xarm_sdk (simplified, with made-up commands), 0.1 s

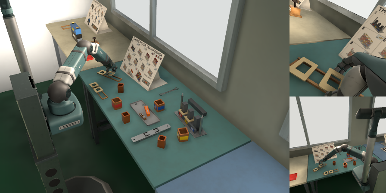R 557 548 892, -12 27 -96, 91 41 0, 54, tips 15 13 124, 23 82 126, 6 82 125. Base. Camera -96 -1201 1994, 39 71 -59, 87 -49 -1
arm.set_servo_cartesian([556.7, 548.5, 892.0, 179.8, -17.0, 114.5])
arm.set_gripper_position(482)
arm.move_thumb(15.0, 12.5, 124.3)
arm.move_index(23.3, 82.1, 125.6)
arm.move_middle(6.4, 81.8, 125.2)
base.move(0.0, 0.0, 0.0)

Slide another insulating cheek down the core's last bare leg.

arm.set_servo_cartesian([571.1, 496.0, 919.7, 179.9, -16.3, 111.5])
arm.set_gripper_position(350)
arm.move_thumb(15.2, 18.3, 124.4)
arm.move_index(23.1, 79.3, 125.6)
arm.move_middle(6.2, 78.7, 125.2)
